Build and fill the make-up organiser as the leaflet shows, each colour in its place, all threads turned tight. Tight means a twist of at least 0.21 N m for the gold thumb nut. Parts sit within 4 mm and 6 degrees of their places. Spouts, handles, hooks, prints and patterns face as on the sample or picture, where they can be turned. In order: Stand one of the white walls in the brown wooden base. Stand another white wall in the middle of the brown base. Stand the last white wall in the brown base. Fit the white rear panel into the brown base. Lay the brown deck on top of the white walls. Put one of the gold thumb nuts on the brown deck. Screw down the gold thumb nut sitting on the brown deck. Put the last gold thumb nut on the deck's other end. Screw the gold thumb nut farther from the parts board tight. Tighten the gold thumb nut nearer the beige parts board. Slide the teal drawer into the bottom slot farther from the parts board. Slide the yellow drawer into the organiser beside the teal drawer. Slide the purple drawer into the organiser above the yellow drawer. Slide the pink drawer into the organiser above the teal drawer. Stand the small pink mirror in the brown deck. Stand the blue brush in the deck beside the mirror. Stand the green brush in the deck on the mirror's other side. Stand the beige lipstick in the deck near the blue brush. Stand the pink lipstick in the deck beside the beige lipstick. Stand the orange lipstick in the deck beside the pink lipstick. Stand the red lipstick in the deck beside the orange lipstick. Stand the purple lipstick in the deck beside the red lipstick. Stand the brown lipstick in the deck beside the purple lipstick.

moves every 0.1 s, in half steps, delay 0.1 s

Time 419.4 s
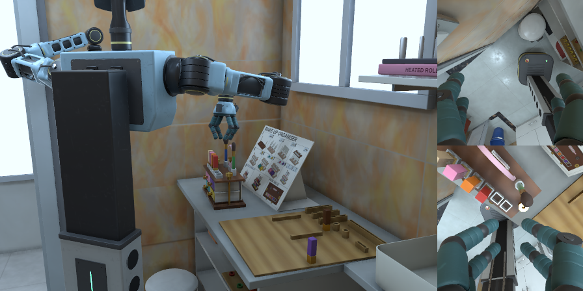C513 R505570617491599486580498440028t518478631i519522631m481522631r481479631e546522560 L376528647500600500594500465112t519566631i519434631m481434631r481566631e316498606

R564510429501592497500
R562518430501592497500
R558524430501590497500
R558526430499590498500
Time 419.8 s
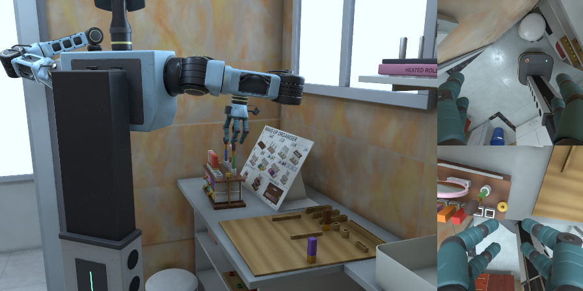C513 R516572605486599493537499407028t518478631i519522631m481522631r481479631e552520540 L376528647500600500594500465112t519566631i519434631m481434631r481566631e316498606

R556528431499592498500
R556528431499592498500
R556528431498592497500
R555528430498590497500
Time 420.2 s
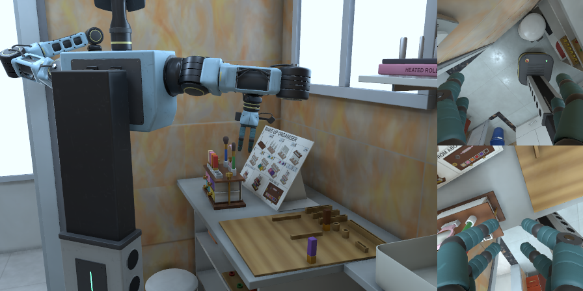C513 R526577594486599501483499401028t518478631i519522631m481522631r481479631e553515522 L376528647500600500594500465112t519566631i519434631m481434631r481566631e316498606

R554526428498590497500
R553526426498590497500
R551524427498592497500
R550524426496592498500e469462432
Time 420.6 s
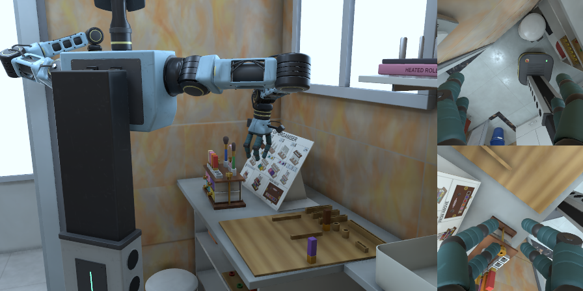C513 R535581582490599507435498424028t518478631i519522631m481522631r481479631e550507507 L376528647500600500594500465112t519566631i519434631m481434631r481566631e316498606

R548522427496592498500
R547522425496592498500
R545520422496590498500
R544518420497590499500
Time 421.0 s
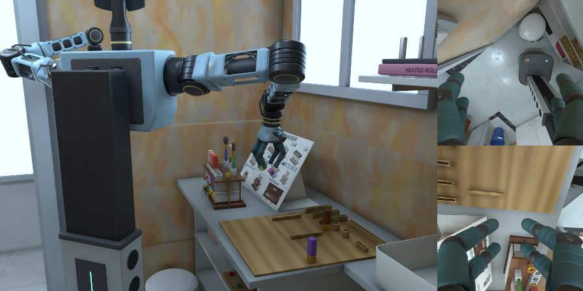C513 R543585570495599509405498469028t518478631i519522631m481522631r481479631e544500496 L376528647500600500594500465112t519566631i519434631m481434631r481566631e316498606

R541516419497590499500
R540516418497592499500e462472458
R537516417496592500500
R535516416496592500500
